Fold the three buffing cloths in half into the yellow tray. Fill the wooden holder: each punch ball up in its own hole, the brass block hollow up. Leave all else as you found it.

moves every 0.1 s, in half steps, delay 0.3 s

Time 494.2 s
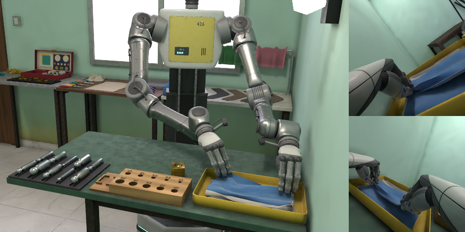C516 R547619500536584459495458410000t517543636i525554636m506554637r489552631e466578605 L587621478489585449517553583000t517459635i526447635m507447636r489449632e596581612

Rt502520493 L497496504t502480493
R498498502t502520493 Lt502480493
Rt502520493 Lt502480493
Rt502520493 Lt502480493
Rt502520493 L499496504t502480493
R499498504t502520493 L501492508t502480493
R499500508t502520493 L502490512t502480493
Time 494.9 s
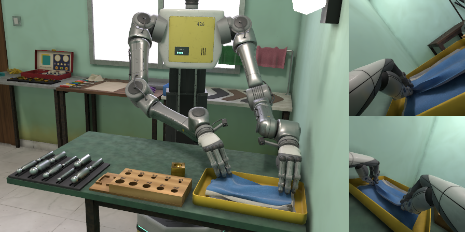C516 R546619500536584459495458410000t517543636i525554636m506554637r489552631e466578605 L587621479489585449517553583000t517459635i526447635m507447636r489449632e596581612

R501500510t502520493 L502490516t502480493
R499500508t502520493 L502492516t502480493
R499500504t502520493 Lt502480493
Rt502520493 Lt502480493
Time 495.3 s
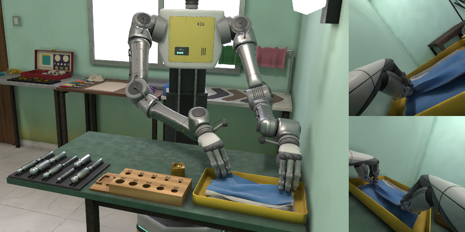C516 R547619501536584459495458410000t517543636i525554636m506554637r489552631e466578605 L588620480489585449517553583000t517459635i526447635m507447636r489449632e597582613

Rt502520493 Lt502480493
Rt502520493 Lt502480493
Rt502519493i497491496 Lt502481494m499506497
R499496504t501510496i499498499m500500498r500506501 L497494504t501490496i499501499m499499498r500494500
R499496506t499495498i500511500m500513500r500516501 L499494504t499504498i500487502m500486500r500486500
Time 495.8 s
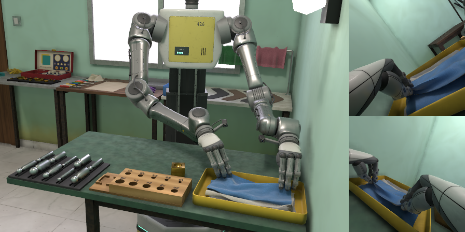C516 R547620501536584459495458410000t517543636i525554636m506554637r489552631e466579605 L588620481489585449517553583000t517459635i526447635m507447636r489449632e597583615

R497494506t498485499i501518501m500517499r500520501 L499494506t498512499i500480501m500482500r500481501
R497494506t497483499i500520500m500515499r500514500 L499494506t498514499i500479499m500486499r500487500
R497492506t498487500i499512499m500510499r500509499 L497492506t498511500i499490497m500490499r500490499
R499490508t499495500i499504499 L499490508t499504500i500494499r500494499
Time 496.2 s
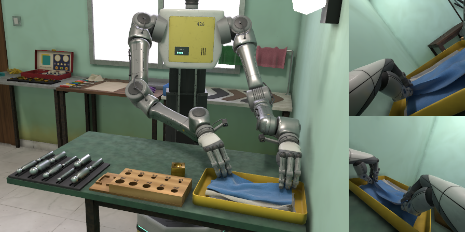C516 R547619502536584459495458410001t517542634i525559636m506561636r489561632e466579605 L588619481489585449517553583002t517460634i525444636m507440636r489440632e597584615

R499488510t500499500m500502500 L501488510r500496500
R498488512r500501500 L500486512
R498486514 L500484514
R497482518e486496496 L502480516
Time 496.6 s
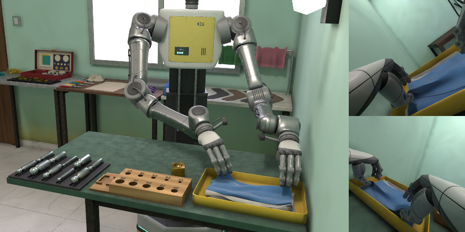C516 R547618502536584459495458410031t515527634i525574635m506573635r489573631e465579606 L588618482489585449517553583029t515473634i525428635m507427635r489427631e598584616

R499476522 L503476521
R498470526 L503472525
R499466534 L504466531
R498460540 L505462539
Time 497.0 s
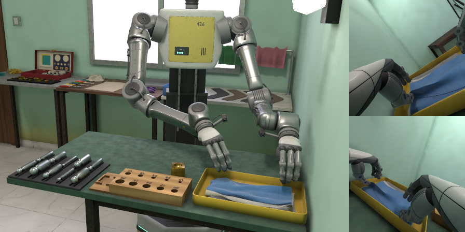C516 R547615505536584459495458410031t515527634i525574635m506574635r489574631e463579606 L589615485489585449517553583031t515473634i525426636m507426635r489426631e598586619

R500458546 L506456545
R499456550 L507456547
R501458551e482500501 L508458546
R502464545 L508464544
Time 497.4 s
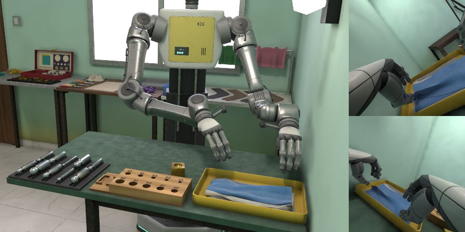C516 R546608512536584459495457410031t515527634i525574635m506574635r489574631e458580607 L590608492489585448517553583030t515473634i525426636m507426635r489426632e601589624

R503474537 L507472535
R502482529 L504480527
L502490514
R499496506 L499496506
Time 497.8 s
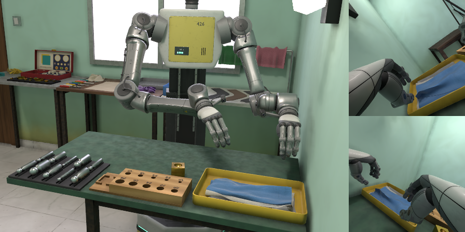C516 R547601521536584458495457410031t515527634i525574635m506574635r489574631e454581608 L592601500489585448517553583031t515473634i525426636m507426635r489426631e604593631

hold
hold
L496496497t500502500i500498500m500498501r500498500
L495496493t499505500i500495500m500495501r500494500
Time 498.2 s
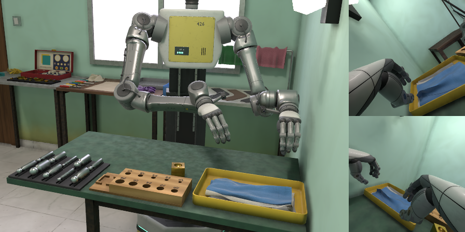C516 R547599524536584459495458410031t515527634i525574635m506574635r489574631e453582609 L592599503489585449517553583031t515473634i525426636m507426635r489426631e606593633

L492498487t499508500i500492500m500492500r500491500
L490500482502500500500t498510500i500490500m500490500r500490500
L489500476504500499500t498511500i500489500m500489500r500489500
L488500470t498512500i500489500m500489500r500489500
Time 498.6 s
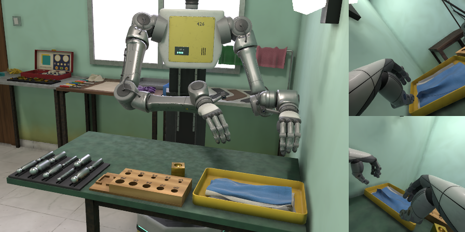C516 R547599524536584459495458410031t515527634i525574635m506574635r489574631e453582609 L592599502489585449517553583034t514474634i525424636m507424636r489424632e605593633

L486502468504502499500t498512500i500489500m499489500r500489500
L487504466504502499500t498511500i500489500m499489500r500489500
L487504466506500499500t498511500i500489500m500489500r500489500
L485506466506500499500t498510500i500490500m500490500r500490500
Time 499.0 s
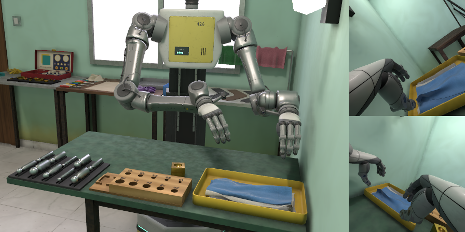C516 R547599524536584459495458410031t515527634i525574635m506574635r489574631e453582609 L590600496489586451518551584063t512489634i525409636m507409636r489408632e604591627

L487508466506502497500
L489510466506502497500
L488514468508502497500
L488518470508502497500
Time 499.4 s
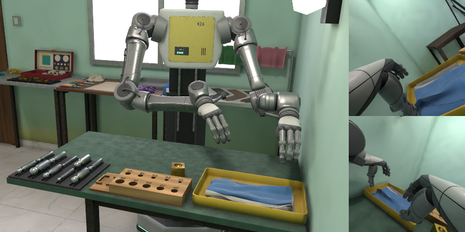C516 R547599524536584459495458410031t515527634i525574635m506574635r489574631e453582609 L587602489489589455519546586091t510503634i525395636m506396636r489395632e602586620

L489522474508502497500
L491524477508500497500
L491528481508500499500
L490528482506500499500
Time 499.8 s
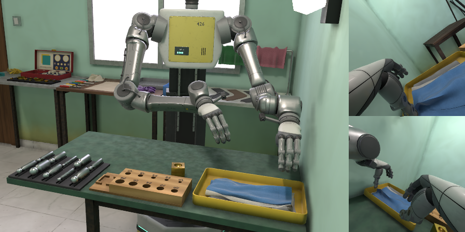C516 R547599524536584459495458410031t515527634i525574635m506574635r489574631e453582609 L585606482490591460521541589094t510504634i525394636m506394636r489393632e600580612

L494526487
L493524489
L495518493
L497516495
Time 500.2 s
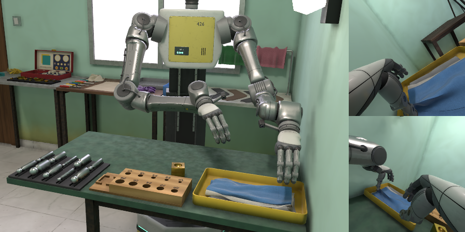C516 R547599524536584459495458410031t515527634i525574635m506574635r489574631e453582609 L584612477491593466522536591094t510504634i525394636m506394636r489393632e597574606

L498510498
L498506500
L498502502
hold
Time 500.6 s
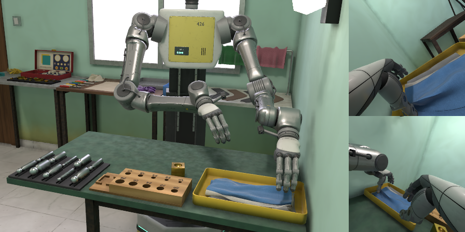C516 R547599524536584459495458410031t515527634i525574635m506574635r489574631e453582609 L583616476491593466522536591094t510504634i525394636m506394636r489393632e595572603

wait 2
L496494501492500501500
L490492501483500504500
L490492501479500505500
L490492499479500505500
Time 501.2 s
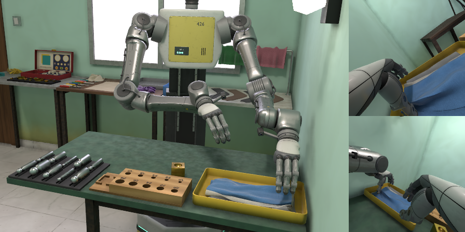C516 R547599524536584459495458410031t515527634i525574635m506574635r489574631e453582609 L583618475491593465522536591094t510504634i525394636m506394636r489393632e594572602

L492496497485500504500
L492502497
L494504499
L496504501
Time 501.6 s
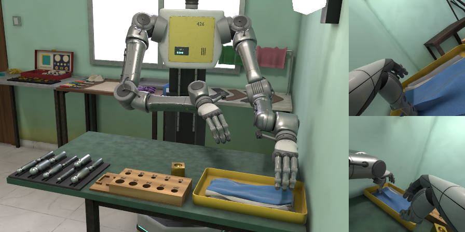C516 R547599524536584459495458410031t515527634i525574635m506574635r489574631e453582609 L581616474489588454521547586094t510504634i525394636m506394636r489393632e594575606

hold
L499498504
hold
hold
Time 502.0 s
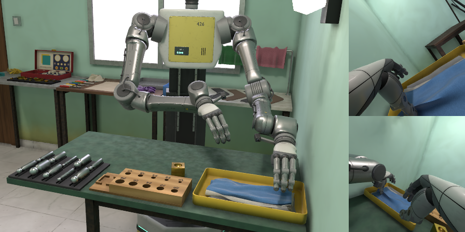C516 R547599524536584459495458410031t515527634i525574635m506574635r489574631e453582609 L580617473488587452520550584094t510504634i525394636m506394636r489393632e593575605

hold
L497498504
L499500504
L499502506
L501500510
L500498512
L502498514t500500499
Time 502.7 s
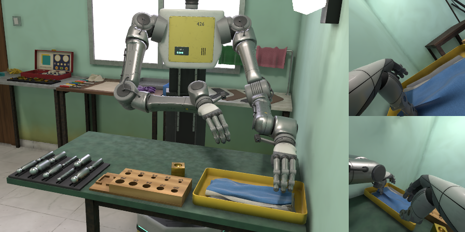C516 R547599524536584459495458410031t515527634i525574635m506574635r489574631e453582609 L581618473488587452520550584094t510504634i525394636m506394636r489393632e593575605

L504500513
L504500513
hold
hold
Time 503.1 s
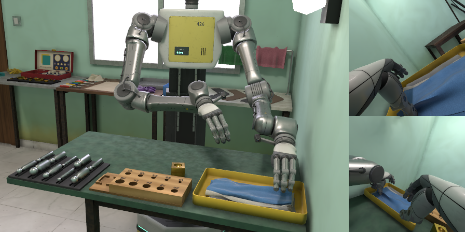C516 R547599524536584459495458410031t515527634i525574635m506574635r489574631e453582609 L581618474488587451520550584094t510504634i525394636m506394636r489393632e594577607

hold
hold
L499498508
L500498512
L502498514
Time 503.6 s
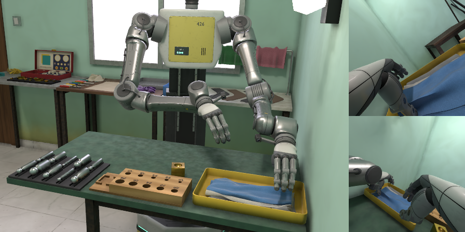C516 R547599524536584459495458410031t515527634i525574635m506574635r489574631e453582609 L582619476488587452520550584093t510504633i525394636m506394636r489393632e594578608

L502498512
L502498512
L502498512
L503498510
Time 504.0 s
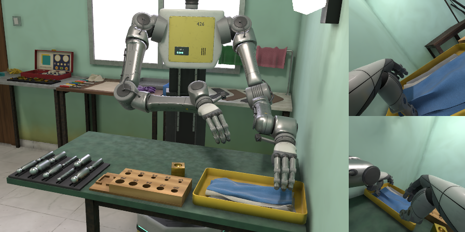C516 R547599524536584459495458410031t515527634i525574635m506574635r489574631e453582609 L582619478488587451520550584093t510504633i525394636m506394636r489393632e595579610

L503498510
L501492508
L499484506
L499474506
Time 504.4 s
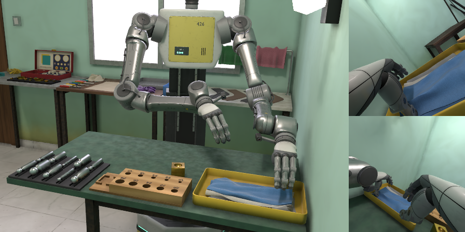C516 R547599524536584459495458410031t515527634i525574635m506574635r489574631e453582609 L583619479488587452520550584093t510504634i525394636m506394636r489393632e596581612

L498464512
L499450520e502510512
L500440530e506514517
L500438540e509518523
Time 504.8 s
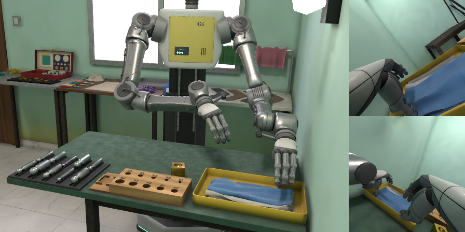C516 R547599524536584459495458410031t515527634i525574635m506574635r489574631e453582609 L583616481488587452520550584093t510504633i525394636m506394636r489393632e597582613

L502442547
L502452547
L500466540
L500482526
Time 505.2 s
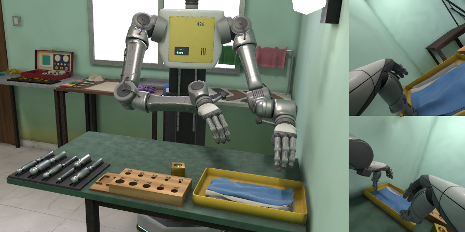C516 R547599524536584459495458410031t515527634i525574635m506574635r489574631e453582609 L584604487488587451520550584093t510504633i525394636m506394636r489393632e598586618

hold
hold
hold
hold
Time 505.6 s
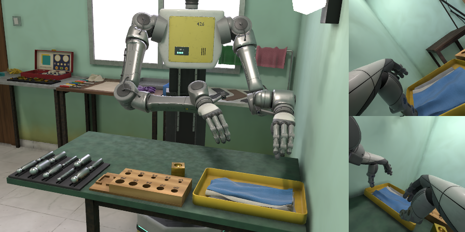C516 R547599524536584459495458410031t515527634i525574635m506574635r489574631e453582609 L584598494488586451520550584093t510504633i525394636m506394636r489393632e600589623

hold
R486496498502504500500 L492496513500504500500
R473496492506510501500 L485496524500506500500
R454492485510516501500 L475494537500510500500
R440490481512522502500e489490492 L465490548500512500500
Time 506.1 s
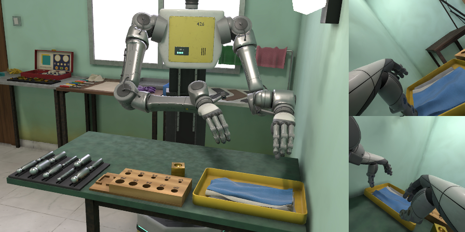C516 R547599524536584459495458410031t515527634i525574635m506574635r489574631e453582609 L584599494488587452520550584093t510504633i525394636m506394636r489393632e600589623

R428488478514526502500e487488490 L460490557500514500500
R423486475514530502500e490488488 L457490563500516500500
R421488475516530502500e491490489 L457490563500516500500
R421488475516530502500e494488487 L457490563500516500500
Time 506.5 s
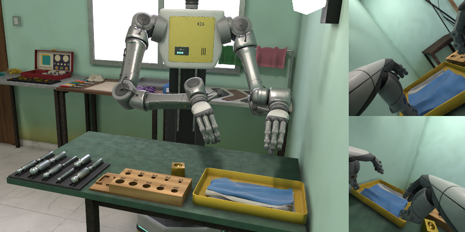C516 R537598521530587461484464408031t515527634i525574635m506574635r489574631e452581609 L579597501485587452526550582093t510504633i525394636m506394636r489393632e602591628

R421488473516530502500e496486485 L455490562500516500500
R421486473514530502500e496482483 L457490563502516500500
R429488476514526502500 L462490557502516502500
R438490481512524504500 L467490550502514502500
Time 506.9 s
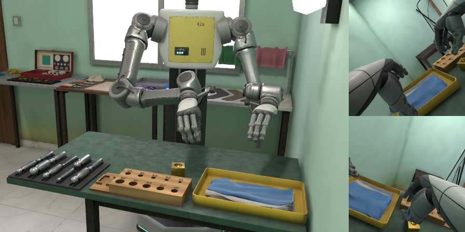C516 R521596516522591465465474410031t515527634i525574635m506574635r489574631e449579607 L570596514480586454535550579093t510504633i525394636m506394636r489393632e604595636

R454492485510518503500 L474494539502510500500
R467494489506512501500 L482494526500508500500
R482496496504506501500 L490496513
L495498505
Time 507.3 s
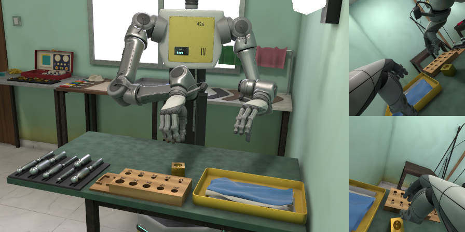C516 R506594511515594471450482416031t515527634i525574635m506574635r489574631e448577605 L562594525475587456542550575093t510504633i525394636m506394636r489393632e606598642

hold
hold
hold
hold
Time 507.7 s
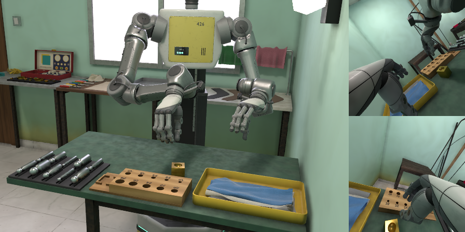C516 R503594510514595473447484417031t515527634i525574635m506574635r489574631e448576604 L560594527474587457544550574093t510504633i525394636m506394636r489393632e607598644

L500498502
L502500502
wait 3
R498498502 L498498502
R496498501 L496498499 B500500501
R494498501500502500500 L494498499500502500500 B500499503
R492498503 L494498499 B499498504
R490498503498502500500 L492498497500502500500 B499498505
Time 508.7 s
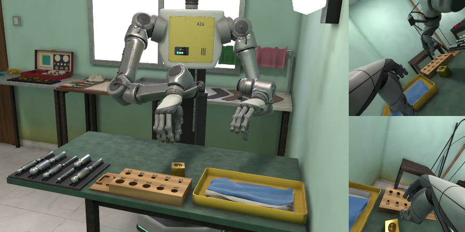C516 R503594510514595472447484417031t515527634i525574635m506574635r489574631e448576603 L561594527474587457544550574093t510504633i525394636m506394636r489393632e607598644

R486498502498502500500 L488496496500502500500 B499498506
R486498502500504500500 L486496496500504500500 B499497508
R484498502 L485498494500504500500 B499496509
R480498501500504500500 L483498494500504500500 B498495511
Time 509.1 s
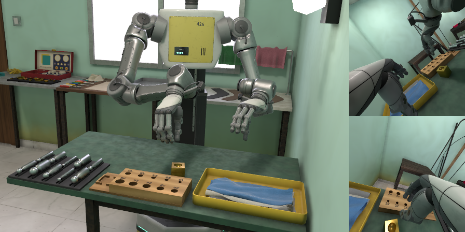C516 R503594510514595472447483417031t515527634i525574635m506574635r489574631e448576603 L561594527474587457544550574093t510504633i525394636m506394636r489393632e607598644

R478498501500506500500 L481498493500504500500 B498495512
R475498503500506500500 L479498493500506500500 B498495513
R475498505500506502500 L479496491500506500500 B498495514
R473500502500506502500e486496500 L477498489500506500500 B498494515
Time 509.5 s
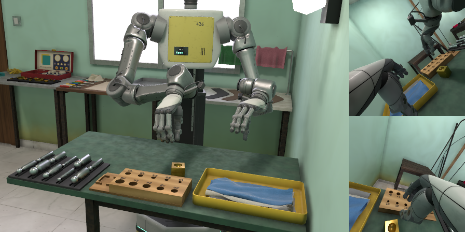C516 R503594509514595472447483417031t515527634i525574635m506574635r489574631e447576603 L560594527474587457545550574093t510504633i525394636m506394636r489393632e606597644

R473498502500506500500 L475498488498506500500 B498493516
R467498501500508500500 L471498488498506500500 B498493517
R465498501500508500500 L472496486500508500500 B497493519
R465498501500508500500 L470496486500508500500 B497492520
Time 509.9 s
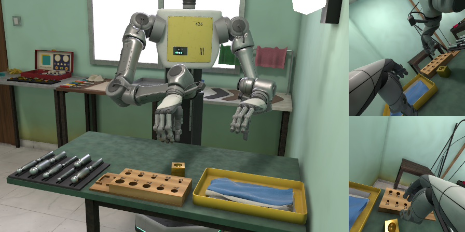C516 R503594510513595472446483417031t515527634i525574635m506574635r489574631e447576601 L561594527474587458545550575093t510504633i525394636m506394636r489393632e606595645

R465498503500508500500 L472498486500508500500e487492474 B497492520
R463498503500508500500 L466498485500508500500 B497492521
R461498503500508500500 L466498485500508500500 B497491522
R461498503500510500500 L466498485500510500500 B497490523
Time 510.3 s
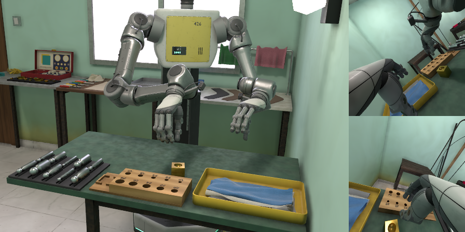C516 R504594510513595472446483417031t515527634i525574635m506574635r489574631e445577599 L561594527474587457545550574093t510504633i525394636m506394636r489393632e604594646

R457498502500510500500e479498503 L466498483500510500500 B497491523
R457498502500510500500e477498503 L464498483500510500500 B497491524
R457498502500510500500 L464496483498510502500 B496490525
R457498502500510500500 L462496483498510502500 B496490525
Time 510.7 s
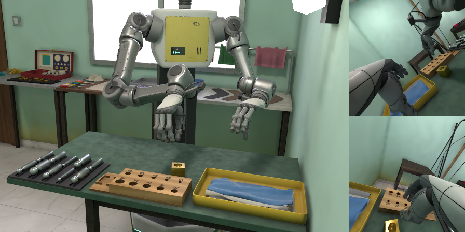C516 R504594510514595472446483417031t515527634i525574635m506574635r489574631e444578597 L561594527474587458545550574093t510504633i525394636m506394636r489393632e601592647

R455498502500510502500 L460496482500510500500 B496490525
R455498502500510502500 L460498482500510500500 B497490526
R455498502500510500500 L462498481500510500500 B497489527
R455498502500510500500 L460498480500510500500 B497489526
